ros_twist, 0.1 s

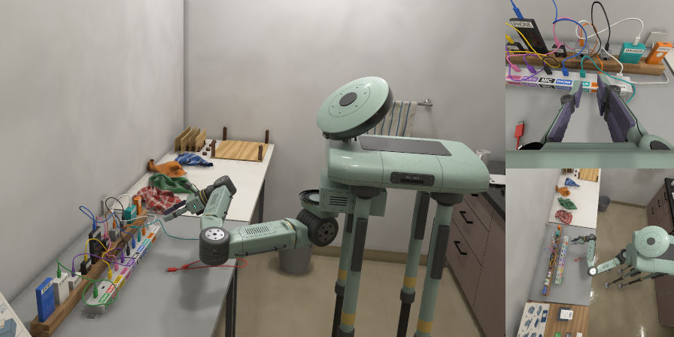R 779 -153 954, 85 9 -51, 10 -99 0, 25. Base. Camera 281 1556 1734, 10 -94 -31, -99 -12 4

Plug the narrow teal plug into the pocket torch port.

twist: {linear: {x: -0.092, y: -0.064, z: 0.041}, angular: {x: -0.11, y: 0.64, z: 0.20}}
gripper: {position: 0.025}
cmd_vel: {linear: {x: 0.000, y: 0.000}, angular: {z: 0.00}}
